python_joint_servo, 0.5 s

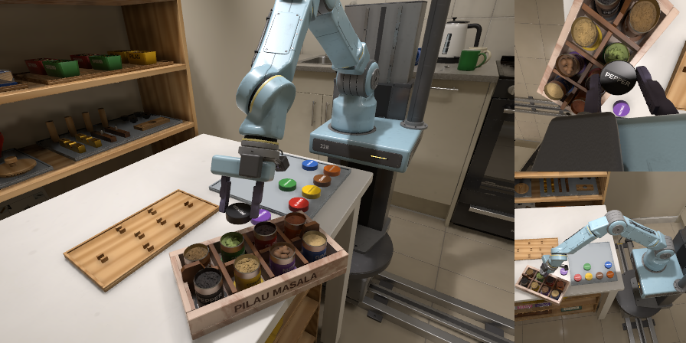R joints 6 50 16 80 -23 31 -10, 750 50 113, 43 10 -90, 26 -97 1, 46. Torso joints 459. Base. Camera 1079 298 400, -72 -52 -46, -56 82 -3
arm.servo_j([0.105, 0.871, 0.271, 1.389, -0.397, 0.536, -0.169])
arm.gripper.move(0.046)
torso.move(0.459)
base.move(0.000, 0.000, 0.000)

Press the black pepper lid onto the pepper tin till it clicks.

arm.servo_j([0.137, 1.155, 0.466, 0.838, -0.497, 0.943, -0.715])
arm.gripper.move(0.036)
